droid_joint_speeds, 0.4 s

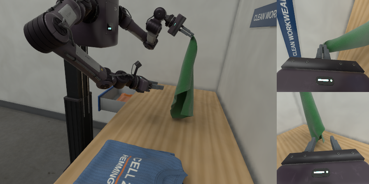R joints 44 68 -107 120 39 -4 48, 438 -110 1104, 75 63 -21, 64 -77 0, 50. L joints 49 32 -59 126 65 -94 -90, 559 108 1354, 89 0 -46, -46 0 -89, 2. Torso joints 940. Base. Camera 551 -922 1372, -24 90 -36, 96 28 7

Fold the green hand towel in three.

[0.00, 0.02, 0.00, 0.00, 0.00, 0.02, 0.01, 0.54, 0.04, 0.01, -0.04, 0.00, -0.02, -0.01, 0.05, 1.00, 0.000, -0.008, -0.010, -0.049]
